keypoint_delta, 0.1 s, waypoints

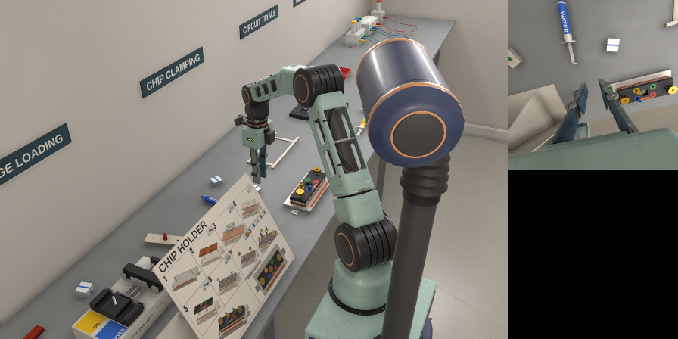R -16 861 1292, 0 100 -1, 48 0 88, 28. Base. Camera 1011, -2 55 84, 100 4 0

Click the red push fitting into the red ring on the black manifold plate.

R410483456501501499501501499 B500501500
